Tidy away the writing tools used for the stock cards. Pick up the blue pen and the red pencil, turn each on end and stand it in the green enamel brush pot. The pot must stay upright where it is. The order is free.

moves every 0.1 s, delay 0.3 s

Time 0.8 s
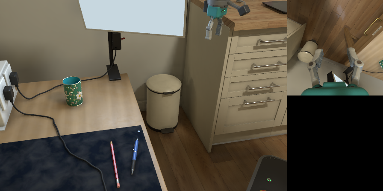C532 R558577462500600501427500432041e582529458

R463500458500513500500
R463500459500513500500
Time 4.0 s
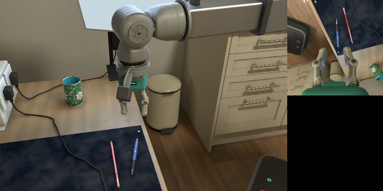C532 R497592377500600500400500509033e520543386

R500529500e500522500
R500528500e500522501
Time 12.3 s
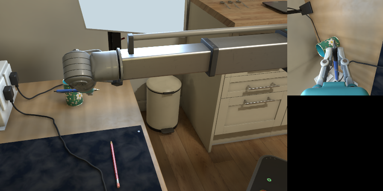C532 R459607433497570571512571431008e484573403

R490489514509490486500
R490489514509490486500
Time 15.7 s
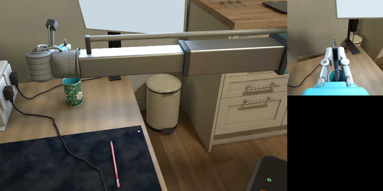C532 R438588460507514599600500493008e459581415

R500525500e500522500
R500525500e500522500
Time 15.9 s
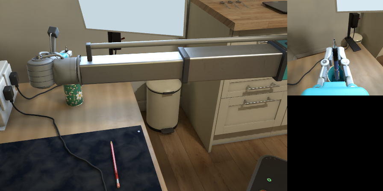C532 R438594460507516599600500493008e459586416

R500525500e500522500
R500525500e500522500
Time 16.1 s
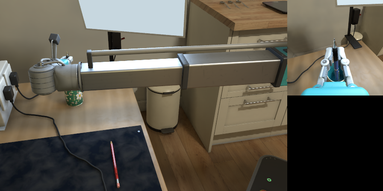C532 R438599460507516598600500493008e459591416

R500522500e500522500
R500515500e500519500
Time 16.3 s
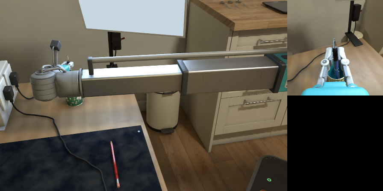C532 R438604460507516598600500493008e459596416

R500507500
hold
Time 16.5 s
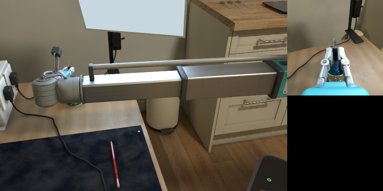C532 R438609460507515599600500493008e459601416

hold
hold
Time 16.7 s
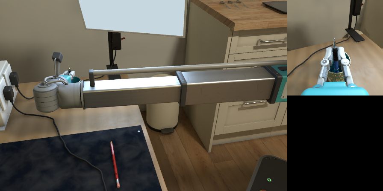C532 R438611460507514599600500493008e458604415

hold
R501500500500500500524
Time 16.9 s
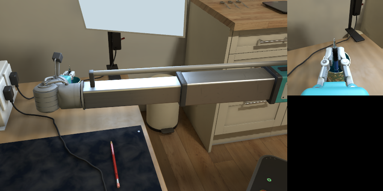C532 R438610460507514599600500493008e458603415

hold
R500500500
hold
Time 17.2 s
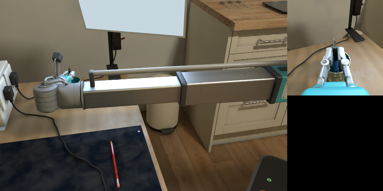C532 R438610460507514599600500493008e459603415

hold
hold
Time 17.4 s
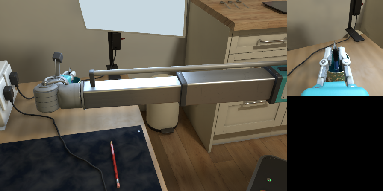C532 R438610460507514599600500493018e459603415

hold
hold
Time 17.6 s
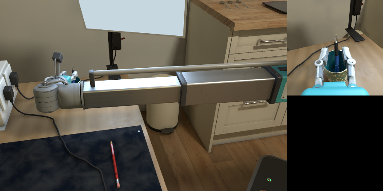C532 R438610460507514599600500493032e459603415

R500498500
R500493500e500494500
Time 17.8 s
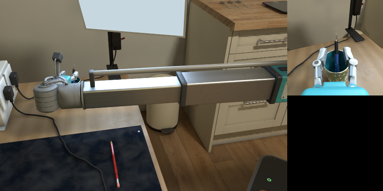C532 R438610460507514599600500493032e459603415

R500484500e500485500
R500477500e500479500
R501472500e500477500
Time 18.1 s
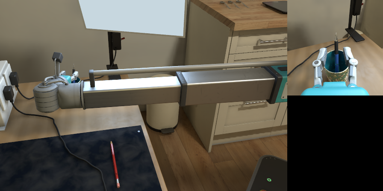C532 R438610460507514599600500493032e459602415

R500471500e500478500
R500472500e500478500
